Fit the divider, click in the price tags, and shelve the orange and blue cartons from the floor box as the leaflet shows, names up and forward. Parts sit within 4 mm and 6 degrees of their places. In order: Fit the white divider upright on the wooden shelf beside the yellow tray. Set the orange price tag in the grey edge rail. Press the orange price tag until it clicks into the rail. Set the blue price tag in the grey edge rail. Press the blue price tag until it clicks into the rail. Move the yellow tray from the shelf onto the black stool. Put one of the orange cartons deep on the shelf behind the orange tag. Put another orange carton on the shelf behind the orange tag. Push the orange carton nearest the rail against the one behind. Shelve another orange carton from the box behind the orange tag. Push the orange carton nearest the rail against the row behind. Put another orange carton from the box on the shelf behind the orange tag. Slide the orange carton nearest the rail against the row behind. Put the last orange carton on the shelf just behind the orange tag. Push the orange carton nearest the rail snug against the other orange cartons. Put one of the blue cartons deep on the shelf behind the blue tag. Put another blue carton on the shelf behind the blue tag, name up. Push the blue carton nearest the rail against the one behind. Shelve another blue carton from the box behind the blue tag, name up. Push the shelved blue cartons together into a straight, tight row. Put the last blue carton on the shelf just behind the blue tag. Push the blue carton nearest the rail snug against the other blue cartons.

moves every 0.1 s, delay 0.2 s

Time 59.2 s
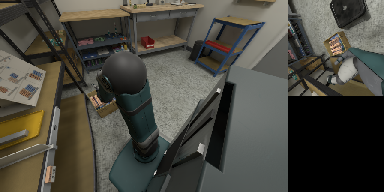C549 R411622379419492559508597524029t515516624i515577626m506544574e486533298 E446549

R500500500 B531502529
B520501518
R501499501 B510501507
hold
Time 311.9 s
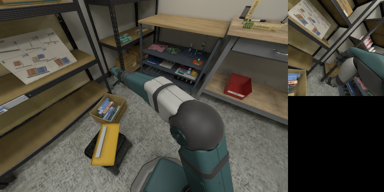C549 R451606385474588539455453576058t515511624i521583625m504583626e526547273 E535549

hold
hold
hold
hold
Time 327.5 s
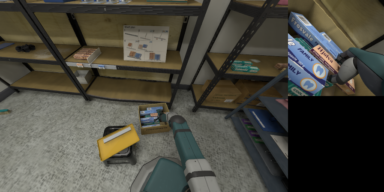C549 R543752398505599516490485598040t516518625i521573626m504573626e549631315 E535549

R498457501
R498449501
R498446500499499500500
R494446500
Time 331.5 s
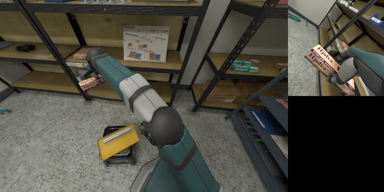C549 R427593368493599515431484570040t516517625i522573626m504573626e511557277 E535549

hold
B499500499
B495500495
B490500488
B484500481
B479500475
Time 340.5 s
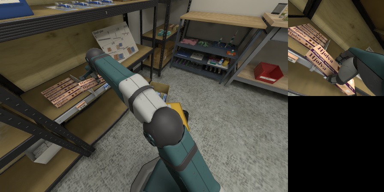C549 R426593368493599515430484570040t516518624i521573625m504573626e510557276 E535549

B501499539
R501498501 B501499530
B500499521
R501499500 B500499511
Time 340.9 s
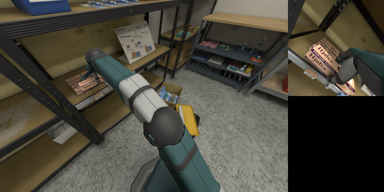C549 R426593368493599515431484570040t516518624i521573625m504573626e511557277 E535549

R501500500
hold
hold
hold
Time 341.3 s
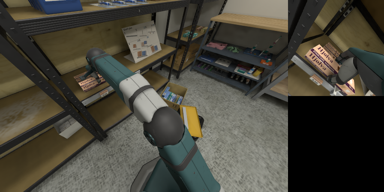C549 R427593368493599515431484570040t516518624i521573625m504573626e511557277 E535549

R502515501501499499500 B500500500
R503531502502498498500
R501539505502498498500
R497538508502498499500
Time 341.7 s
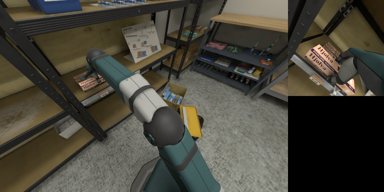C549 R427600369494599516429484569040t516518624i521573625m504573626e512557277 E535549

R491532512501499499500
R487522514
R491515510
R496513504t500511498i500494499m501496499
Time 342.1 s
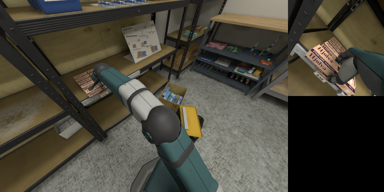C549 R425613373495598517428484568040t516518624i521573625m504573626e508563281 E535549

R499506501t500504500i500498500m500499500
Rt500499500i500501500m500501500
Rt500497500i500503500m500503500
Rt500495500i500505500m500505500
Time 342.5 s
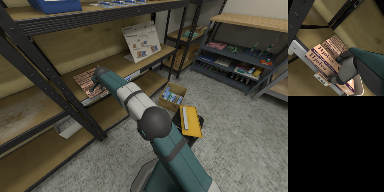C549 R423617375495598517428484567042t515517625i521573626m504573626e507566282 E535549

Rt500492500i500510500m500510500
Rt500496500i500507500m500507500
Rt500499500
hold
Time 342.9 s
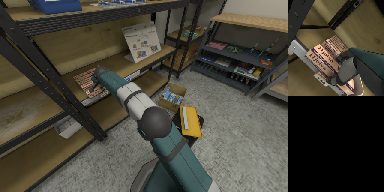C549 R423617375495598517428484567055t515510625i521581626m504581626e507565282 E535549

hold
R501497499504501504500
R502493499508502509500
R502490498510502512500
R502491498510502513500
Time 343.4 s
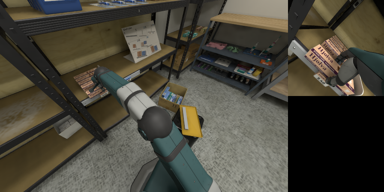C549 R423616375491597521429479567057t515511625i521583626m504583626e509561280 E535549

R502492497509502512500
R502493499508502510500
R497496503505501506500
R493498507
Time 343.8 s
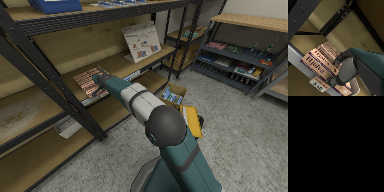C549 R423612375475590535437457565057t515511625i521583626m504583626e513555275 E535549

R491500509
R491500509500500500500
R491500509t500502500
R491500508
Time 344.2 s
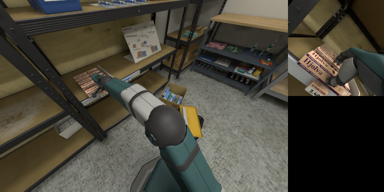C549 R420612378472588538439453564058t515510625i521583626m504583626e511558278 E535549

R494500505
hold
hold
Rt499502500
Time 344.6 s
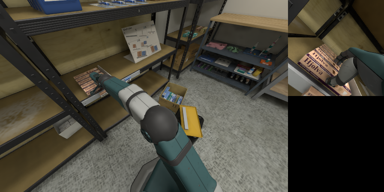C549 R417612380472588537439453564057t515511625i521583626m504583626e509561280 E535549

R502498499
R510493491t500501500
R520488483t500499500
R532485479500502500500t500498500
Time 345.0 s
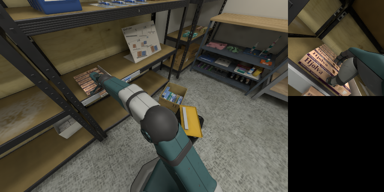C549 R419611379472588538439453564056t515512625i521583626m504583626e511559278 E535549

R542487480500503500500
R549491485500504500500
R552497491499506500500
R554500495499507499500
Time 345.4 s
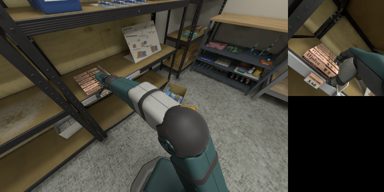C549 R438605370473588540442452566057t515511625i521583626m504583626e522546268 E535549

R553500495499507499500
R546500496500506499500
R537500498500505499500
R521501500
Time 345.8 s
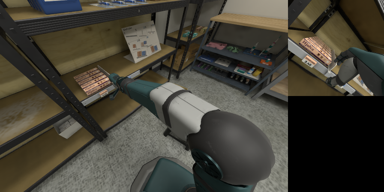C549 R458605368477588542448452571057t515511625i521583626m504583626e532539260 E535549

R508500501
hold
hold
hold
